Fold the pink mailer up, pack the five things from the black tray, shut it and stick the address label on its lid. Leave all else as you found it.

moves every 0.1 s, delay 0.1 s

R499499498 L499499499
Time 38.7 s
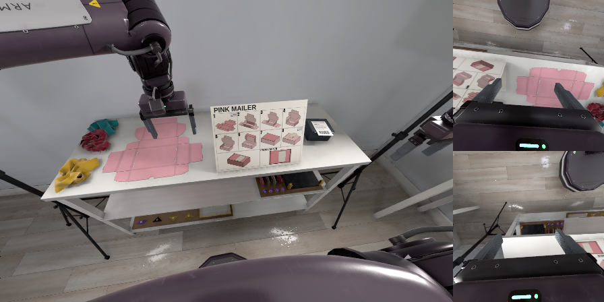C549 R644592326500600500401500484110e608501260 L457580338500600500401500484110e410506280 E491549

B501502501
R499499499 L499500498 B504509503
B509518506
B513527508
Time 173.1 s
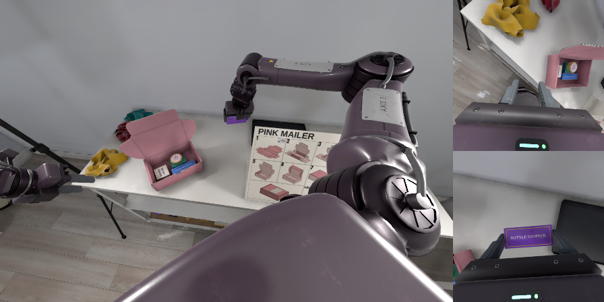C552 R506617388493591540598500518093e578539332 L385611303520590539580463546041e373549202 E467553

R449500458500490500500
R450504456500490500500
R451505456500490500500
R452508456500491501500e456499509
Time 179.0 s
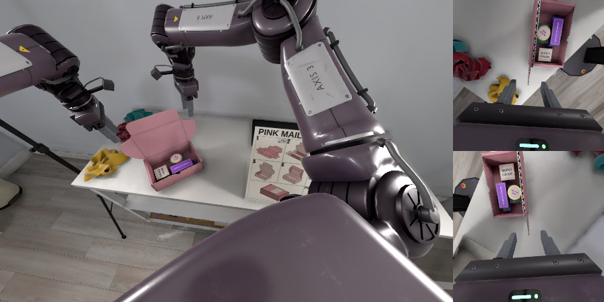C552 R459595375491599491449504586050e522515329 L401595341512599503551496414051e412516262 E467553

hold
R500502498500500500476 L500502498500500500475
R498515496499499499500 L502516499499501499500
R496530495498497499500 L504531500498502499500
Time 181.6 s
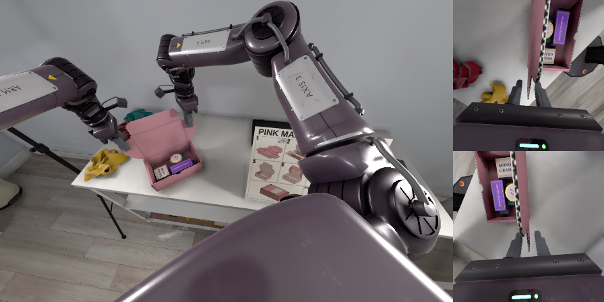C552 R457610373492599489447506585025e520522332 L403610341514599501549494413026e411524265 E467553

hold
hold
hold
hold
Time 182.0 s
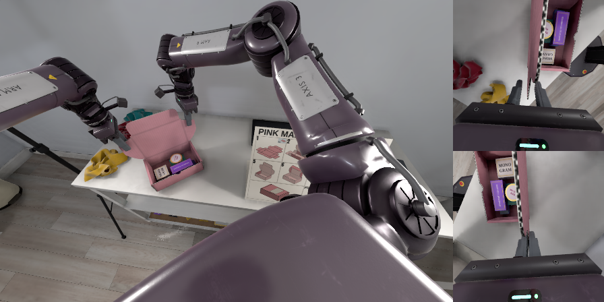C552 R456610373492599489447505585002e520522332 L403610341514599501549494413022e411524265 E467553

hold
R500500498500502500500 L501499497500498500500
R501499495500514499500 L503499495500486501500
R503499492501527499500 L505499493499473502500
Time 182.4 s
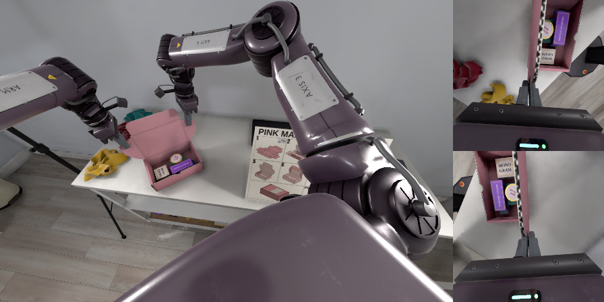C552 R457610373492599489448506585002e520522332 L403610341514599501550494414002e411524265 E467553

R502499489501535498500 L507499492499465502500
R502499488501540498500 L509499492499461501500
R500499487501542498500 L510499493499459501500
R499499487501542498500 L511499495499458501500
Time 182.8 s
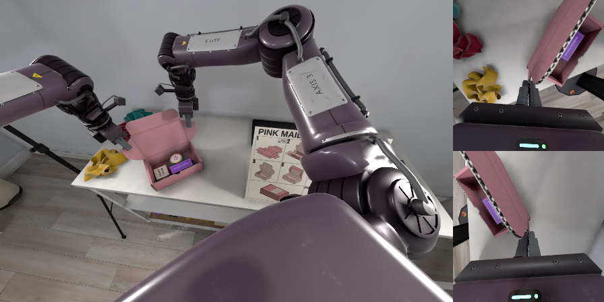C552 R457610370491599495495505600002e527524335 L405610339508599505585496447002e404524260 E467553

R497499488501541498500e497504501 L511499496499458501500
R495499489501542498500e491498498 L511499498499458501500e505503506
R494499490501542498500e487503498 L511500500499459501500e511498509
R494500490502540499500e489509500 L511501499500461502500e510499508
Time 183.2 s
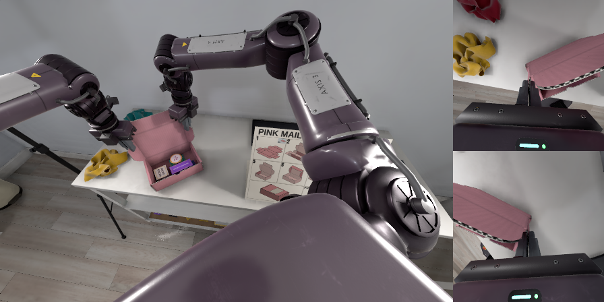C552 R456610365493600502556503583002e529525336 L409610338502600507600498508002e402526259 E467553

R498503487508530504500 L512504493508471505500e491501493
R503506483516519509500 L512506487516482509500e475503479
R508510480521510513500 L513511482522490512500e470510474
R510514479525504515500 L512515480526496514500
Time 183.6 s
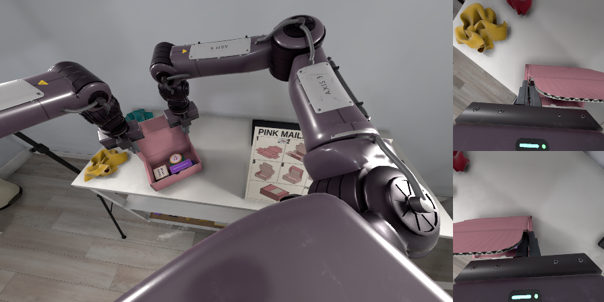C552 R456611360490598519587500550002e534527337 L414611336488598518587501550002e398524255 E467553

R511518480527501516500 L512518481527500515500
R509521482528500516500 L510520483528500515500
R509522483528500516500 L509522484528500515500e504515511
R507523485526499515500 L508522486526500515500e510526521
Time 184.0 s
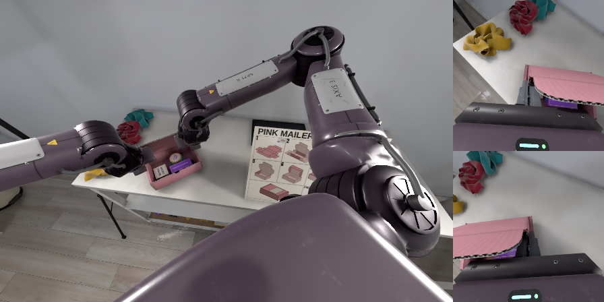C552 R460618353468576556588502547002e544532339 L418618329467576556585498553002e390530249 E467553

R506523488525499514500 L506521489524500515500
R505516491517500510500 L505515493517500510500
R502506495507500504500 L503506496
R500501497 L501500498501500501500
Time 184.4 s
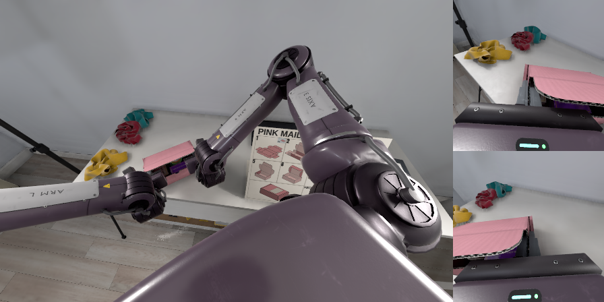C552 R462626348455545578587503548002e536540340 L421626324455545577585497552002e394543256 E467553

hold
hold
hold
R500499499498500499500 L501497500498500499500
